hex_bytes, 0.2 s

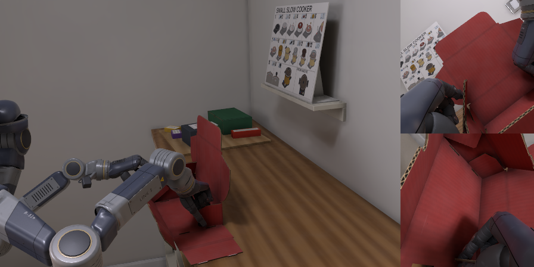R -30 542 1024, 36 93 -9, 8 6 100, 0, tips 12 35 125, 18 45 124, 6 46 62, -10 43 55, -22 42 51. L -177 486 1178, 71 70 9, -69 72 -8, 71, tips 15 12 123, 15 -105 124, 6 -43 75, -10 -40 66, -21 -39 59. Base. Camera 1421, -2 28 96, 100 6 0

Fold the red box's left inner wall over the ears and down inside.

7FF7FA7FF800800800FE98008008008008008008008008008008008008008008007FE8077E380080080041A800800800800800800800800800800800800800800800800800800
